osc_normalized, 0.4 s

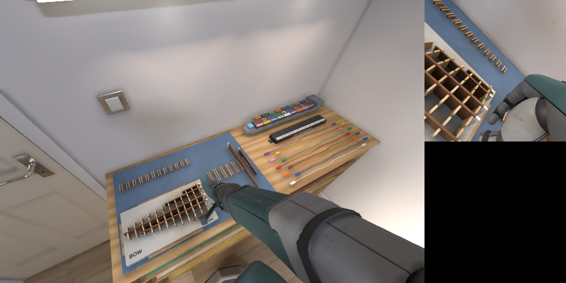R 143 436 936, 1 -6 -100, 19 98 -6, 5, tips 15 32 125, 16 61 125, 7 43 73. Base. Head 52 49. Camera -12 233 1562, 41 52 -75, 78 -62 0

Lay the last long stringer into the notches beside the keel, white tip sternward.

[0.403, 0.133, -0.001, -0.438, -0.214, 0.543, 0.89, 0.000, 0.000, 0.000, 0.000, 0.000, 0.000, 0.000, 0.000, 0.000, 0.000, 0.000, 0.000, 0.000, 0.000]
